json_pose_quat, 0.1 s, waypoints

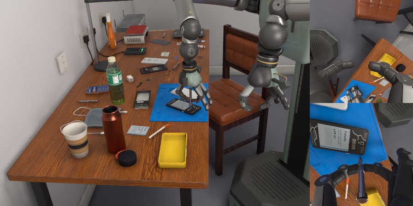R 498 -91 67, 0 0 -100, -64 77 0, 5, tips 0 -13 129, 23 81 144, 0 10 131, -23 81 144. L 473 288 217, 18 1 -98, 98 -2 18, 26, tips 0 23 129, 23 -102 129, 0 -21 131, -23 -102 129. Base. Camera 1066 996 770, -30 -81 -49, -92 39 -8
{"right": {"position": [0.498, -0.091, 0.067], "rotation": [0.002, 0.338, -0.941, 0.000], "gripper": 0.005, "thumb": [0.000, -0.013, 0.129], "index": [0.023, 0.081, 0.144], "middle": [0.000, 0.010, 0.131], "ring": [-0.023, 0.081, 0.144]}, "left": {"position": [0.473, 0.288, 0.217], "rotation": [0.062, 0.711, 0.698, 0.069], "gripper": 0.026, "thumb": [0.000, 0.023, 0.129], "index": [0.023, -0.102, 0.129], "middle": [0.000, -0.021, 0.131], "ring": [-0.023, -0.102, 0.129]}, "base": [0.000, 0.000, 0.000]}

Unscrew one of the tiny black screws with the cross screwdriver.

{"right": {"position": [0.500, -0.091, 0.068], "rotation": [0.001, 0.195, -0.981, 0.001], "gripper": 0.000, "thumb": [0.000, 0.007, 0.115], "index": [0.023, 0.082, 0.144], "middle": [0.000, -0.023, 0.095], "ring": [-0.023, 0.082, 0.144]}, "left": {"position": [0.473, 0.287, 0.217], "rotation": [0.064, 0.710, 0.698, 0.063], "gripper": 0.027, "thumb": [0.000, 0.024, 0.129]}}
